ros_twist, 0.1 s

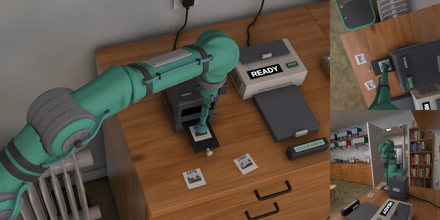R 728 227 59, 0 0 -100, 12 99 0, 40. Camera 351 -416 1171, 22 53 -82, 95 -32 5

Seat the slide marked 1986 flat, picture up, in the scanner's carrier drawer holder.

twist: {linear: {x: 0.001, y: -0.061, z: 0.204}, angular: {x: 0.00, y: 0.00, z: 0.00}}
gripper: {position: 0.040}
